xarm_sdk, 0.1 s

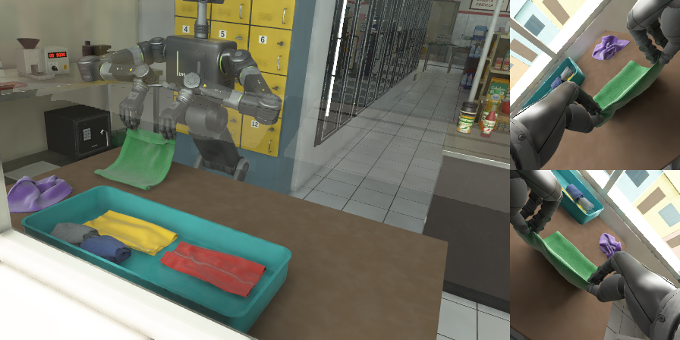R 396 -30 960, 5 0 -100, 98 18 5, 0, tips 16 37 125, 22 51 126, 7 51 126, -13 47 122, -28 49 109. L 395 138 960, 5 0 -100, -98 19 -5, 1, tips 16 -36 125, 21 -52 126, 5 -53 125, -12 -47 122, -27 -49 109. Base. Camera 1587 1092 1463, -83 -40 -38, -46 88 9
right.set_servo_cartesian([395.8, -30.0, 960.5, 177.2, 0.4, 100.5])
right.set_gripper_position(0)
right.move_thumb(16.1, 37.1, 125.0)
right.move_index(21.8, 50.8, 125.8)
right.move_middle(6.5, 51.0, 125.5)
right.move_ring(-12.6, 47.0, 121.9)
right.move_little(-28.0, 49.0, 108.8)
left.set_servo_cartesian([395.0, 137.6, 960.2, -177.4, 0.4, -100.7])
left.set_gripper_position(10)
left.move_thumb(16.0, -36.2, 124.8)
left.move_index(21.2, -51.8, 126.0)
left.move_middle(4.7, -52.9, 125.4)
left.move_ring(-12.5, -47.3, 122.0)
left.move_little(-27.3, -49.1, 109.1)
base.move(0.0, 0.0, 0.0)

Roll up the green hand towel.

right.set_servo_cartesian([419.6, -30.0, 991.9, 175.5, 0.6, 100.5])
right.move_thumb(19.6, 75.1, 104.9)
right.move_index(18.6, 29.5, 115.7)
right.move_middle(4.9, 41.0, 120.0)
right.move_ring(-12.6, 47.7, 121.9)
right.move_little(-27.1, 49.9, 108.7)
left.set_servo_cartesian([419.5, 138.6, 991.3, -175.7, 0.6, -100.4])
left.set_gripper_position(0)
left.move_thumb(19.4, -73.7, 105.1)
left.move_index(18.9, -29.7, 115.7)
left.move_middle(5.0, -42.5, 119.9)
left.move_ring(-12.4, -47.9, 121.9)
left.move_little(-28.0, -48.5, 109.0)
